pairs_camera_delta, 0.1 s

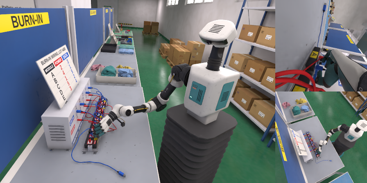R -277 262 1031, -89 45 6, 12 36 -92, 17, tips 17 25 107, 17 71 107, 6 43 74, -10 41 64, -22 39 59. Base. Camera 1619, 8 -89 -44

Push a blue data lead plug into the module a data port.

position x=+32 y=-8 z=+2 grip=+1 thumb thumb_x=+0 thumb_y=+0 thumb_z=+0 index index_x=+0 index_y=-1 index_z=+1 middle middle_x=+0 middle_y=+0 middle_z=+0 ring ring_x=+0 ring_y=+0 ring_z=+2 little little_x=+1 little_y=+0 little_z=+0 | base forward=+0 left=+0 turn_left=+0.0
